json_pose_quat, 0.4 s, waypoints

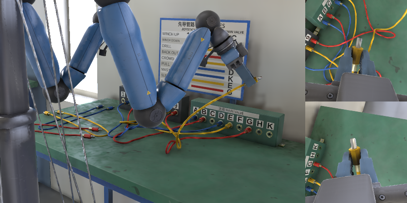R 436 -464 301, 37 -52 -77, -89 -44 -14, 17. L 435 -15 302, 35 -56 -75, -93 -32 -19, 17. Base. Camera -577 -867 495, 77 59 -25, 62 -79 2
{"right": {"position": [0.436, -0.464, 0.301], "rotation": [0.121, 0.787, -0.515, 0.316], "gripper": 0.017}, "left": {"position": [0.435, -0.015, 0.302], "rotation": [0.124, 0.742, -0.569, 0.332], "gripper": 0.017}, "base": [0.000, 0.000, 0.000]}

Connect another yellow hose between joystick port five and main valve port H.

{"right": {"position": [0.505, -0.443, 0.239], "rotation": [0.060, 0.919, -0.328, 0.211], "gripper": 0.000}, "left": {"position": [0.504, 0.055, 0.241], "rotation": [0.060, 0.897, -0.368, 0.236], "gripper": 0.000}}
